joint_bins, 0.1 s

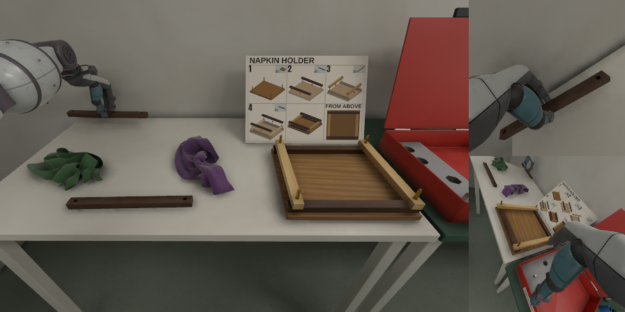R joints 152 92 -93 103 111 -78 -26, 605 -552 229, 1 0 -100, 77 64 1, 119, tips 21 -12 152, 30 128 154, 6 128 155. L joints 125 32 -80 27 86 -57 -9, 1076 492 69, 0 0 -100, -100 3 0, 18, tips 22 -39 153, 29 -77 154, 6 -78 154. Torso joints 267. Base. Head 0 35. Camera 270 0 432, 81 0 -58, 0 -100 0

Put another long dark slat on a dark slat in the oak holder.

128 128 128 128 128 128 128 255 128 128 128 128 128 128 128 128 128 132 131 128 137 124 123 136 7 128 130 128 128 128 128 128 128 128 128 128 128 128 128 128
